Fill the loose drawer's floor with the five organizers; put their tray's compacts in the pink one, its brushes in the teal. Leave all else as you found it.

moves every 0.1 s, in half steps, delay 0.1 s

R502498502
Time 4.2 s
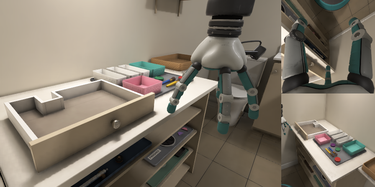C522 R542540334500600500435500424158t500410647i585472647m553573647r447573647l415472647e610403350

Rt500504500i496501500m498497500r502497500l504501500
Rt500507500i493502500m496494500r504494500l507502500
R502496500t500510500i491503500m494492500r506492500l509503500
Rt500510500i491503500m494492500r506492500l509503500
Rt500509500i490503500m494492500r506492500l510503500
Rt500506500i490504500m494491500r506491500l510504500
Rt500505500i490504500m494491500r506491500l510504500
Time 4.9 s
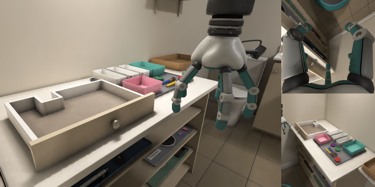C522 R542539334500600500435500424137t500424647i573476647m545562647r455562647l427476647e611403350

Rt500505500i490504500m494491500r506491500l510504500
Rt500506500i490503500m493491500r507491500l510503500
R504498501t500507500i489503500m493491500r507491500l511503500
Rt500508500i489503500m493491500r507491500l511503500
Rt500509500i489503500m493491500r507491500l511503500
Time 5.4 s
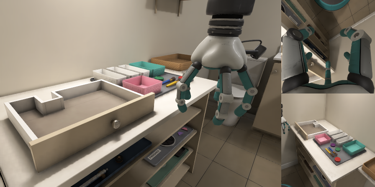C522 R542539334500600500435500424109t500433647i558481647m535548647r465548647l442481647e611403350

R502498502t500509500i489504500m493491500r507491500l511504500
Rt500509500i489504500m493491500r507491500l511504500
Rt500509500i489504500m493490500r507490500l511504500
Rt500510500i489504500m493490500r507490500l511504500
Rt500510500i489504500m493490500r507490500l511504500
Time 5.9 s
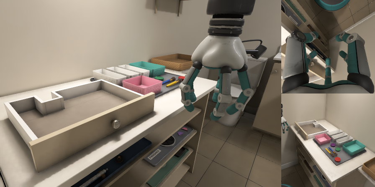C522 R543539334500600500435500424077t500447647i541487647m525535647r475535647l459487647e611403350

Rt500511499i488504499m493490499r507490499l512504499
Rt500511499i489503499m496495499r504495499l511503499 B501500500
Rt500511500i494502500m497495500r503495500l506502500 B506500500
Rt500511500i496501500m497496500r503496500l504501500 B515499500
Rt500511500 B526499500
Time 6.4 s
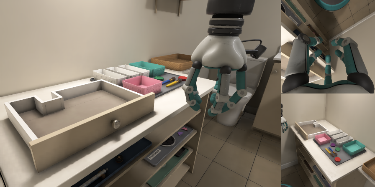C522 R542539335500600500435500424048t500463646i526492647m517524647r483524647l474492647e610403351

Rt500504498i492503497m495494497r505494497l508502497 B535499500
Rt500513494i479507489m487482489r513482489l521507489 B542499500
Rt500502500i501500500m500500501r500500501l499500500 B547498500
Rt500502500i498500500m499498500r501498500l501501500 B551498499
Rt500508497i492502496m495493495r505493495l508502496 B552498499
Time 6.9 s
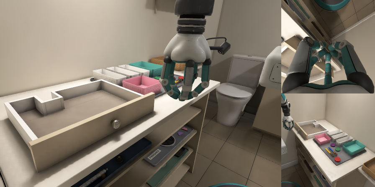C522 R527539348500600500435500424017t500478643i513496641m508511641r492511641l487496641e596403364

Rt500499502i507498503m504506502r496506502l494498503 B550498500
Ri509497504 B547498500
B542498500
B535499500
Rt500499500 B527499500
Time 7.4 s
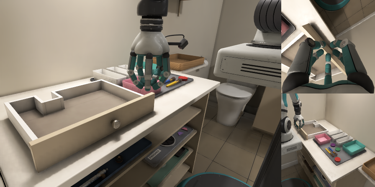C522 R507540367500600500435500424031t500476646i522493646m513519646r487519646l478493646e576403382

B518500499
hold
hold
hold
hold
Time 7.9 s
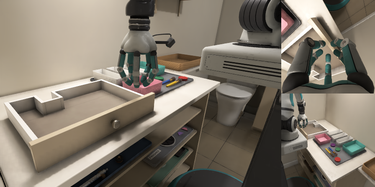C522 R501539372500600500435500424034t500475646i524492647m514520646r486520646l477493646e570402388

hold
hold
hold
hold
E499501
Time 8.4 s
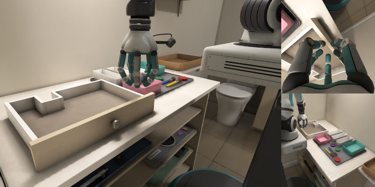C522 R501539372500600500435500424034t500475646i524492647m514520646r486520646l477493646e570403388

E485509
E463522
E445533
E447532
E465521
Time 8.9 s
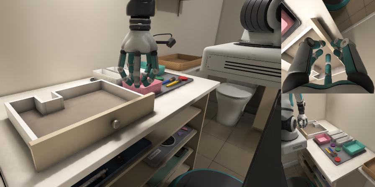C522 R501539372500600500435500424034t500475646i524492647m514520646r486520646l477493646e570403388

hold
hold
hold
hold
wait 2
R496500512
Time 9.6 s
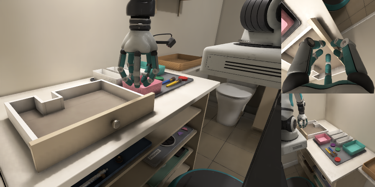C522 R501539372500600500435500424034t500475646i524492647m514520646r486520646l477493646e570403388

R488500529502500499500
R474502552503500497500
R463506572505500496500
R456508588507502495500
R450506594507502495500
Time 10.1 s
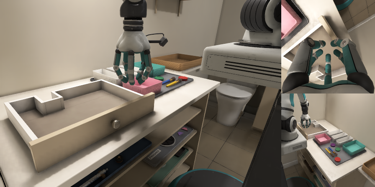C522 R496540383503600502435503424034t500475646i524492647m514520646r486520646l477493646e565404390

R449506597507500495500
R451508596507500497500
R451508596507502497500
R451506596507502497500
R451506596507500497500
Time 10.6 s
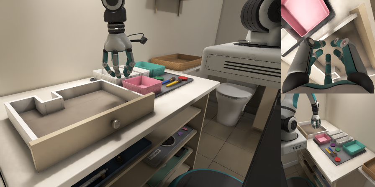C522 R482543409508599507434511426034t500475646i524492647m515520646r486520646l477493646e552411399

R451506596507500495500
R451506596507502495500
R451506596507502497500
R453506595507500497500
R454508593507500495500
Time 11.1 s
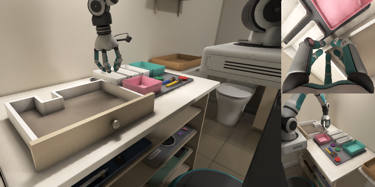C522 R468545436512598513434518427034t500475646i524492647m514520646r486520646l477493646e540423410

R456516588507500495500
R463524574506500498500
R477524549504500500500
R490520524
R499512507
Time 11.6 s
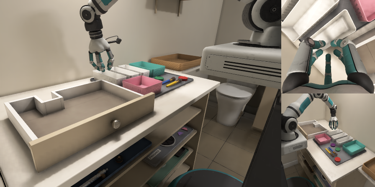C522 R457551457516597517435523428034t500475646i524492647m514520646r486520646l477493646e531438419

hold
hold
hold
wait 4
R504506500500502500500
R504516500
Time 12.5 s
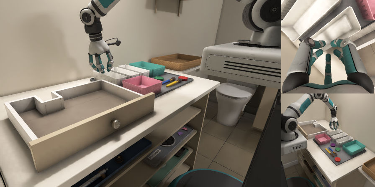C522 R456552458516597518435524428034t500475646i524492647m514520646r486520646l477493646e530439419

R504524500
R504528498t500501500i498501500m500499500r500499500l501500500
R504524498t500505500i495502500m498497500r502497500l505501500
R503518501
R503508501500500500500t500505500i495502500m498497500r502497500l505502500
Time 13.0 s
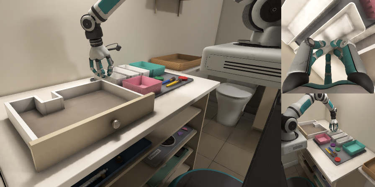C522 R456559458516597517434524429032t500476646i522493647m514520646r486520646l478493647e528443420

Rt500505500i495502500m498497500r502497500l505502500
R502498499t500505500i495502500m498497500r502497500l505502500
Rt500505500i494502500m498496500r502496500l505502500
Rt500505500i494502499m497496500r503496500l505502499
Rt500505500i494502499m497496500r503496500l505502499
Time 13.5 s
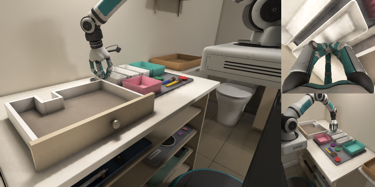C522 R456561458516597517434524429020t500484647i515496647m511515646r489515646l485495647e528444420

Rt500505500i494502499m497496500r503496500l505502500
Rt500505500i494502500m500500499r500501500l505501500
Rt500506499i493502500m500501499r499501499l506502499
Rt500507499i492503501l508502501
Rt500503498i492502499m498497499r502496499l508502500
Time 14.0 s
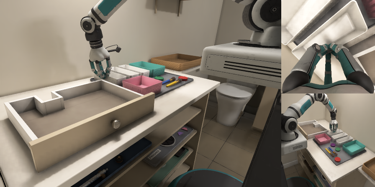C522 R456560458516597517434524429014t500490648i510497649m510514647r490514647l489497648e528444420

Rt500505497i492502494m497494498r504493498l507501495
R503496501t500505496i492501492
R503486501r504494497
R504472500r503495497
R504452498t500504497i494502495l505502496
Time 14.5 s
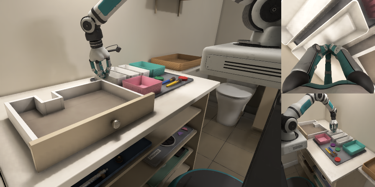C522 R456560458516597517434524429011t500490647i509498648m509513647r491513647l491498648e528443420

R502436499i494502496
R502426499
R502428495t500504498
R502438478
R504452462i494503497l504502497
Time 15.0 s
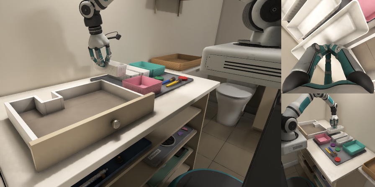C522 R456543458516597517434524429011t500490647i509498647m509513646r491513646l491497647e533435418

R504472462t500504498
R503488471l504503497
R503496486i495503496
hold
Rt500503498
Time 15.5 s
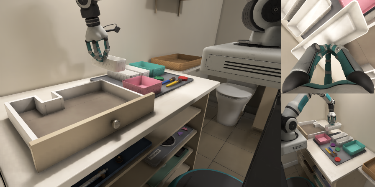C522 R456537450516597518434524429011t500490647i509498648m509513646r491513647l490497647e535430414

hold
Ri495503497
hold
hold
hold
Rl503503498
Ri495504497
hold
Rt500503498i496504497
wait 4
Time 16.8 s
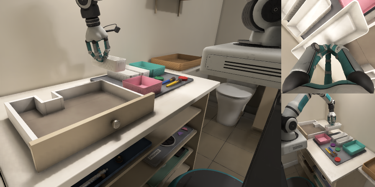C522 R456537450516597517434524429011t500490646i510498647m509513646r491513647l490497647e535430414

hold
Rl503504497
hold
hold
hold
Rt500502498
Rl502504498
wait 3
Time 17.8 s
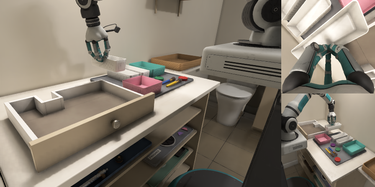C522 R456537450516597517434524429012t500489645i509498647m509513646r491513647l490498646e535430414

Ri497504497
R503496497500502500500
R502496488500506500500
R501498471500512500500
R502498452500522500500
R503498434500532500500
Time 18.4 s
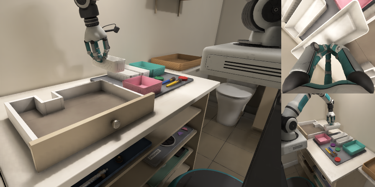C522 R456537445518597516429524433012t500489645i510498647m509513646r491513647l490498646e534431413

R503496414500540500500
R503496403500546500500
R503498399500548500500
R502498400498548501500
R502496400498548501500
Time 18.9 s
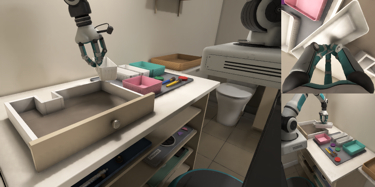C522 R456537423522597510410524463012t500489645i510498647m509513646r491513647l490498646e533430405

R503496399500550500500
R503498399500550500500
R503498399498548501500
R503496399498548501500
R503496399500550500500
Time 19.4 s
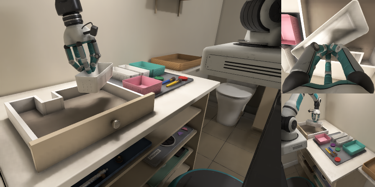C522 R456537391524597497404524512012t500489645i510498647m509513646r491513647l490498646e533429395

R503498399500550500500
R502498400498548501500
R502496400498548501500
R504500410498542501500
R503506425498534501500
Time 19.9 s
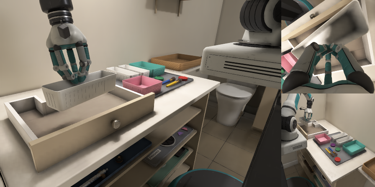C522 R456537363520597488419524554012t500489645i510498647m509513646r491513647l490498646e534429386

R504512446500522500500
R503514471500510500500
R504512488
hold
hold
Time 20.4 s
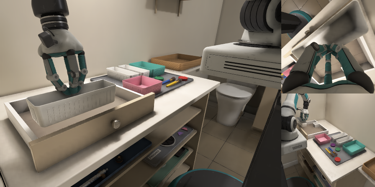C522 R456541353518597485427524564012t500489645i510498647m509513646r491513647l490498646e533431381

R503498501
hold
hold
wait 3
Ri497505498
hold
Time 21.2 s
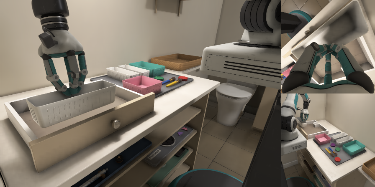C522 R456541353518597485427524564012t500489645i510498647m509513646r491513647l490498646e533431381

hold
hold
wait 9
Ri497504497
hold
hold
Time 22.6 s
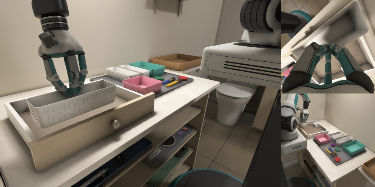C522 R456541353518597485427524564012t500489645i510498647m509513647r491513647l490498646e533431381

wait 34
Rt500502499
hold
hold
hold
hold
hold
hold
hold
hold
hold
hold
hold
hold
hold
hold
hold
hold
hold
hold
Ri496504498
hold
hold
hold
hold
hold
hold
hold
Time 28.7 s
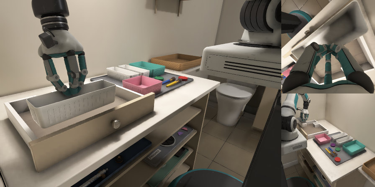C522 R456541353518597485427524564012t500489645i510498647m509513647r491513647l490498646e533431381

R502508499499500503500
R502524499
R504538500499500503500
R502544499
R503546501
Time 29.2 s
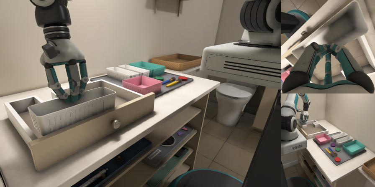C522 R456546353517597484427523564012t500489645i510498647m509513647r491513647l490498646e532432381

R503546501
R503536501
R504526498
R504520498
R503516501
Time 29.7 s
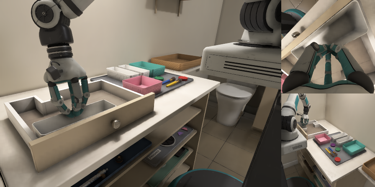C522 R456558352517597484427523564012t500489645i510498647m509513647r491513647l490498646e528438380

R503506501
R503500501
hold
hold
hold
